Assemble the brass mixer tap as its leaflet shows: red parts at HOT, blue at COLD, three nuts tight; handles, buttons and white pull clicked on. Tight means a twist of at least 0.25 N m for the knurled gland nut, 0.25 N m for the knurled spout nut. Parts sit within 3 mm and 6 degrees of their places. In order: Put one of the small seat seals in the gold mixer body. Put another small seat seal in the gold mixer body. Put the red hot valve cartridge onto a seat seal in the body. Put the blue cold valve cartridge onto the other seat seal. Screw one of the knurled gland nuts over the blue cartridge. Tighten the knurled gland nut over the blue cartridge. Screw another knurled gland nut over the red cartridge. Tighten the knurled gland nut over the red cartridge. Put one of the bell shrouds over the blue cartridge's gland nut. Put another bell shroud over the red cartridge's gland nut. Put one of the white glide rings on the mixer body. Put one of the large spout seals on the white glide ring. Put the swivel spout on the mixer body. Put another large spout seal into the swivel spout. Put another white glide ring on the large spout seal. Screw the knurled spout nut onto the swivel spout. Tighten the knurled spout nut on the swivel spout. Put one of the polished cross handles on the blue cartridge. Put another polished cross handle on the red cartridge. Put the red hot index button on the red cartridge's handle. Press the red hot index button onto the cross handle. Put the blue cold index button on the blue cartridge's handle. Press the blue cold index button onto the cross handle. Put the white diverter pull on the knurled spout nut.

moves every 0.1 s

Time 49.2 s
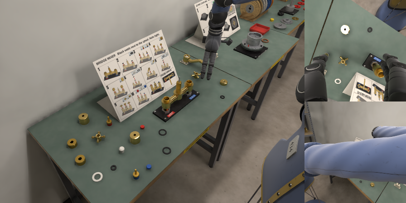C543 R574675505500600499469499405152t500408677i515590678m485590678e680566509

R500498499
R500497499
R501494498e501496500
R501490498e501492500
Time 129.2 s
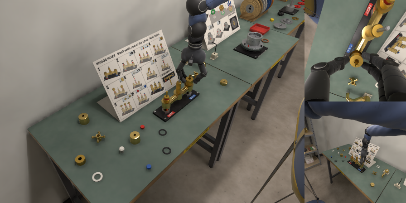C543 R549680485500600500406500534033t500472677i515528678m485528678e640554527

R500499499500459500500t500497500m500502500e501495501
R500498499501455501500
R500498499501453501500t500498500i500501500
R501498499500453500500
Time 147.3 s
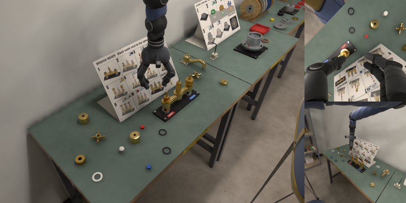C543 R504657447500600501400501490050t500463677i515536678m485536679e583531513

R462508466500484501500e456506477
R462508466500483501500e458506476
R462509466500483501500e459506474
R463511466500484501500e459509471
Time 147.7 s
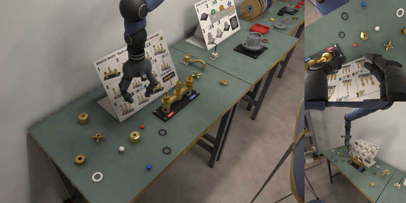C543 R487662432500600500406501465050t500463677i515536678m485536679e563532501

R462511466500484501500e460509470
R461512466500484501500e461508468
R462513467500485501500
R463513467500485501500
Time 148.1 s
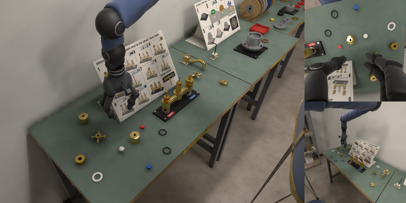C543 R470668418501600500417501444050t500463677i515536678m485536679e545536486

R462513467500486501500
R463515467500486501500e466511461
R463516467500487501500
R463516467500488501500e471520461
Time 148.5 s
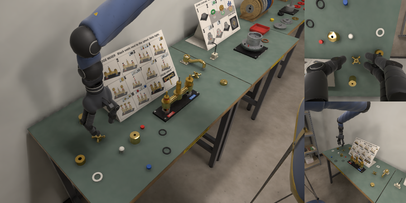C543 R453675403501600500430501428050t500463677i515536678m485536679e530540469

R464519468500489501500
R464519469500490502500
R466522470501493502500
R468523472501496501500
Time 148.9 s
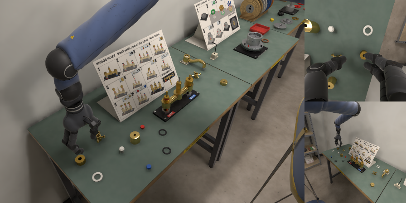C543 R438685390501600500440500420050t500463677i515536678m485536679e519549450

R476523478500498501500
R485519487
R494512495
R499504498
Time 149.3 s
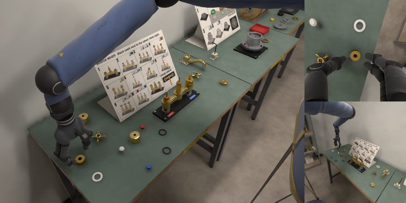C543 R432692385501600500441500419050t500463677i515536678m485536679e514557439

hold
hold
hold
hold
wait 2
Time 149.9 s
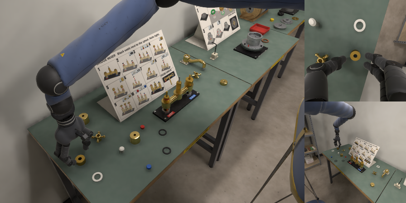C543 R432692385500600500441500419050t500463677i515536678m485536679e514557439

R501499499
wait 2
R501510499
R501521499e497515490
R501524499
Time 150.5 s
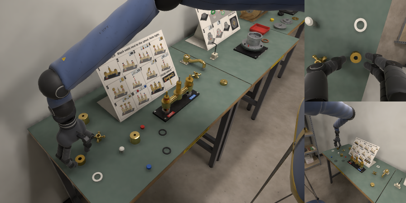C543 R432697385500600499441500419050t500463677i515536678m485536679e514560438

R500518500
R501510499
hold
hold
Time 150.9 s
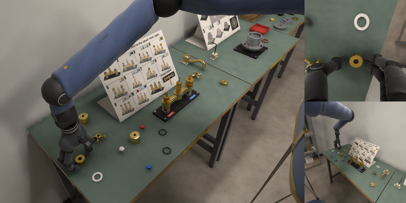C543 R432702385500600500441500419050t500463677i515536678m485536679e514563437

hold
hold
Rt500509500i500492500m500491499
Rt500512500i500489500m500488499
Ri500489500
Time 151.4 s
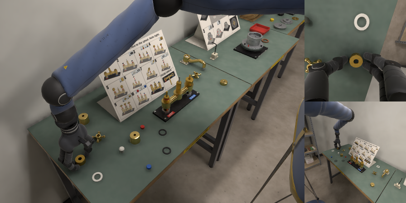C543 R432702385500600500441500419038t500469677i515530678m485530678e514563437

Rt500507498i500495499m500494499
R501499499t500513495i500491497m500489497
Rt500514495i500491497
R501494499i500490498m500488497
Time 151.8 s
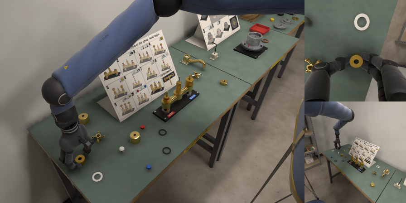C543 R432702385500600500441500419028t500475676i515525677m485526678e514563437

R501486499t500510497i500493498m500490497
R506478503501495500500t500509497
R516473510501487500500
R525471518500476500500t500510497i500493498e510466528
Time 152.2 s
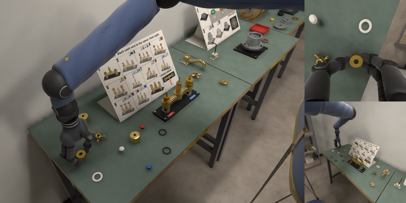C543 R435695388499600501449500414028t500475676i515525677m485526678e515556442

R532473523500465500500t500512497i500492498m500489497e512462531
R534477525500459500500t500513495i500491497m500488496
R533481523500458499500e513465523
R531485521500457499500t500512496m500488497e512466518
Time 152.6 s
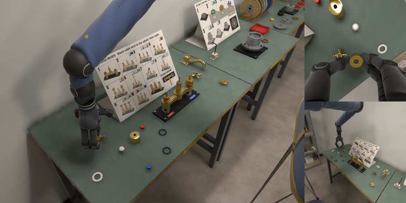C543 R449685398499600500504500400028t500475676i515525677m485526678e522539456

R529486520500457499500e511468514
R528487520500457499500e512471514
R527487520500457500500e512470512
R527488519500458500500
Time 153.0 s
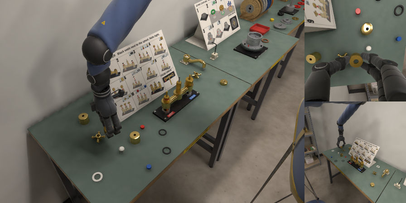C543 R461680408499600500565501424028t500475676i515525677m485525678e527524463

R527488519501458500500t500511496i500492498m500489496
R526489518501458499500e510473505
R526489517500457499500m500490497e510474504
R526489518500457500500i500493498e511474504
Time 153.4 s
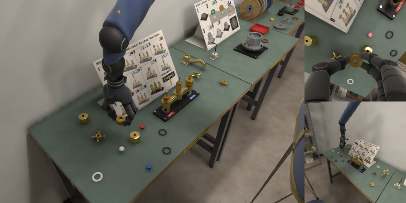C543 R473675417500600500598500478028t500474676i515524677m485525678e533510466

R526490519500458500500e512474504
R526490519500458500500m500489497e511476503
R527490518500457500500e512478504
R528490519501457500500e517486514
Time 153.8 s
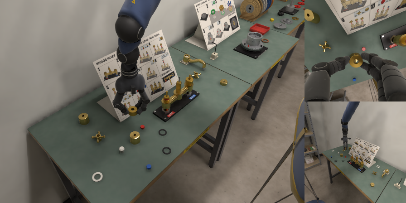C543 R484672426499600500591501542028t500474676i515525677m485525678e539498467

R529490520501458500500e523495525
R530490522500458500500e527497529
R532490523500458500500e530499531
R533490525501458500500e534502534
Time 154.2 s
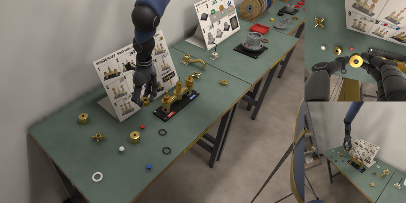C543 R495669435499600500554501584028t500474676i515525677m485525678e551495479

R536490526501459500500e538502535
R538492526500464499500e541505536
R538493527500474499500e543508536
R532498523501485500500e539514533
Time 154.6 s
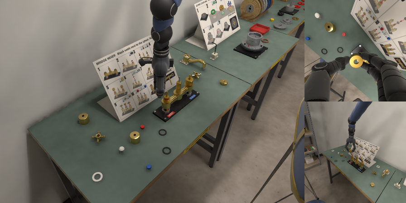C543 R513665449500600500496500600027t500475676i515524677m485525678e569496495

R521506515501494500500e528523527
R511513507e517531521
R503516501e510533517
R501514499e505529512
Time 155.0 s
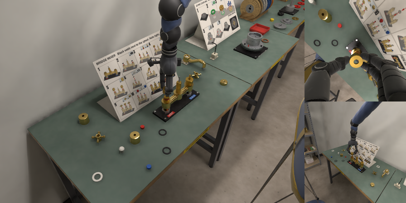C543 R519669453499600500491500600027t500475676i515524677m485525678e578507505

Re504516507
hold
hold
hold
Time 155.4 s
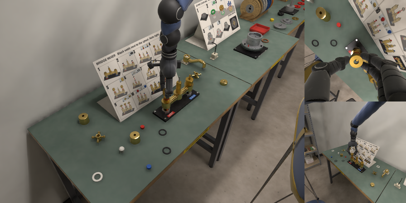C543 R519672453500600500491500600027t500475676i515524677m485525678e579511507

R500499499t500510497i500495499m500489496
hold
hold
R500499498
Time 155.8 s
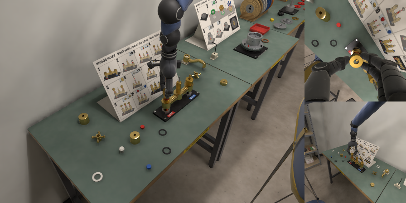C543 R519672454500600500491500600027t500475676i515524677m485525678e579511506

hold
hold
hold
R500499500e504506504
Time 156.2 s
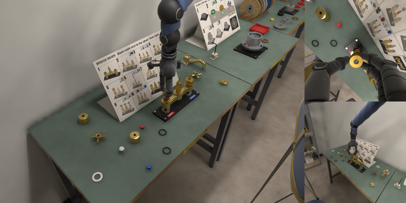C543 R519672453500600500491500600027t500475676i515524677m485525678e578511506

R501501501e507511507
R501503500e506515507
R500504499e506515507
R500505499e506517507
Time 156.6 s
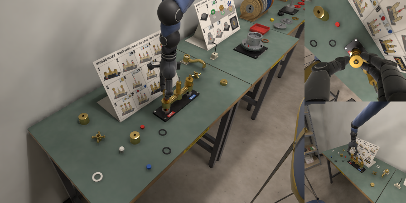C543 R519674454500600500491500600027t500475676i515524677m485525678e581516509

R500505498e506518507
R501507498e503518505
R501509498e502519504
R500508499e503519504
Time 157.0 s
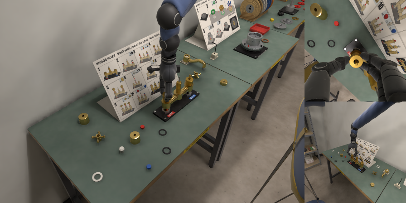C543 R519678454500600500491500600027t500475676i515524677m485525678e582523511

R500506499e505518505
R501503499e508516506
R501502499e507514505
Re504510503
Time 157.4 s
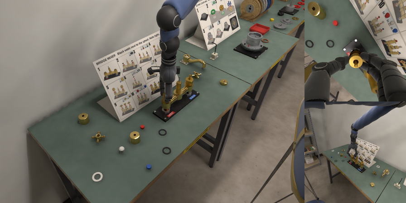C543 R519680454500600500491500600027t500474676i515523677m485525677e584529513

hold
hold
hold
R501501499500511500500e510519506
R501501499500525500500
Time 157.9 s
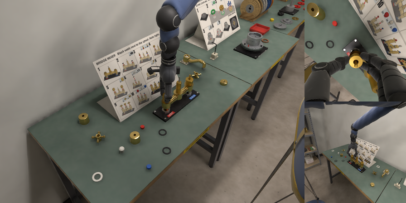C543 R519680454500600500497500600027t500474676i515523677m485525677e586532514

R501501500499536500500
R500501499499544500500
R500500499500548500500
R501500499500549499500
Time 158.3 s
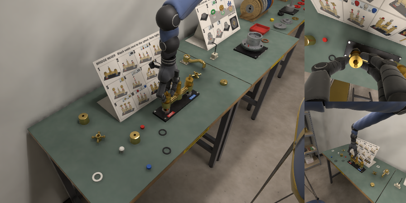C543 R519680454499600500548500588027t500474676i515523677m485525677e589539516

R501501499500548500500t500512496i500495499m500489497
R501500499500548500500
R501500499500549500500
R501501499500548500500e504508502
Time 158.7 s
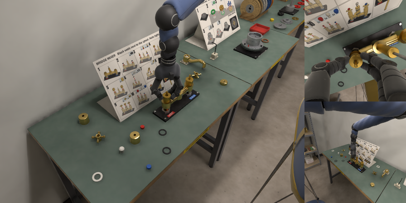C543 R519680455500600500597500524027t500474676i515523677m485525677e592544517

R501500499500548500500
R501500499500549500500e505509502
R501500499499549500500
R501500499499548500500
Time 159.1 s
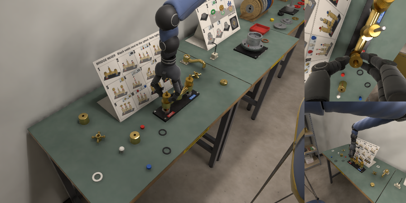C543 R519680455500600500592500462027t500474676i515523677m485525677e594547518

R501500499500546500500e504508501
R501500498500545500500e501502500
R501500498500546500500e501501500
R501500498500547500500
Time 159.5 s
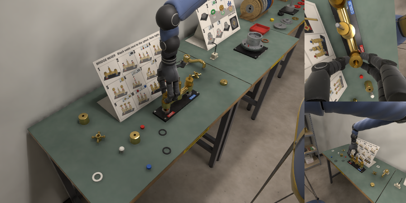C543 R519680455500600500538500407027t500474676i515523677m485525677e595549518

R501500498500547500500e504508501
R501500499500547500500
R500500498500548500500
R500500498500548500500e504509501
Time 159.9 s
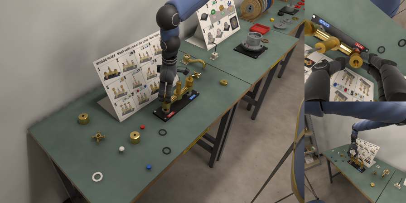C543 R520680455500600500467500406027t500474676i515523677m485525677e596552519

R500500499500548500500
R500500499500548500500
R500500499500548500500e503508500
R500500499500548500500
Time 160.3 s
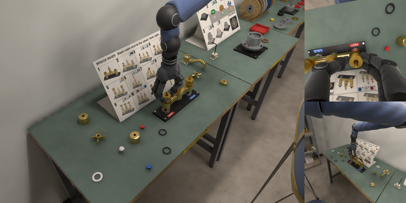C543 R520680454499600500413500451027t500474676i515523677m485525677e597556519

R500500499500549500500
R500499499500548500500e502506500
R500500499500545499500
R500500500500539500500
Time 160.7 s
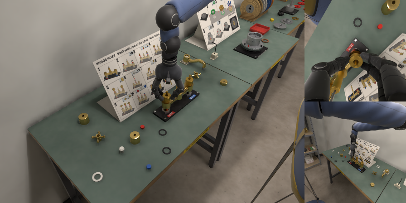C543 R520680454500600500402500520027t500474676i515523677m485525677e598558519

R500499500500528500500
R501500500500513500500
hold
hold
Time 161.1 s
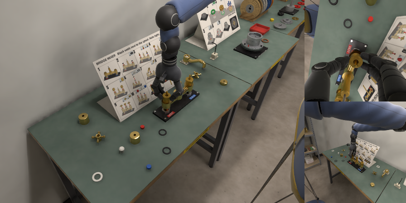C543 R519680454499600500410499545027t500474676i515523677m485525677e599560519

Rt500509498i500496499m500492498
R500500500500499499500t500503499i500498499m500497499
R501500500500495499500t500499500i500501500m500501500
R501500500500488500500t500498500i500502500m500502500
R501499500500476500500t500498500i500503500m500504500e501495501
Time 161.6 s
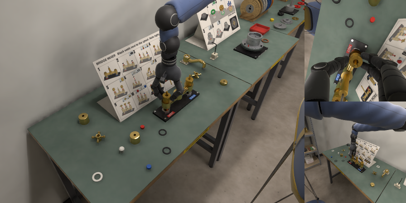C543 R519680454500600500407500537031t500472676i515525677m485526677e599560519

R501499499501464500500t500497500i500503500m500504500
R501499498501457500500i500503500m500502500
R501498498500454500500e500492501
R500497499500454500500i500502500m500501500
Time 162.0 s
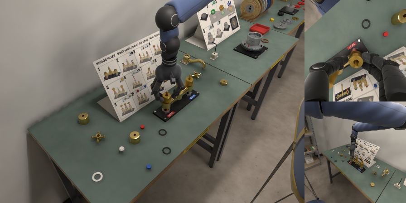C543 R520680454500600500403500476037t500469676i515528678m485529677e597557519

R500498500500454501500t500499500m500501501
R500499500500454500500i500502501m500502501e499494500
R501499500501453500500t500499500
R500498499501452500500e498493500
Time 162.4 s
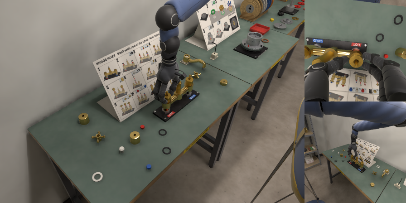C543 R520680455500600500442500419040t500468677i515531678m485530678e596554519

R500499498500452500500
R499498499500452500500e498491500
R500498499500452500500
R500498499500452500500
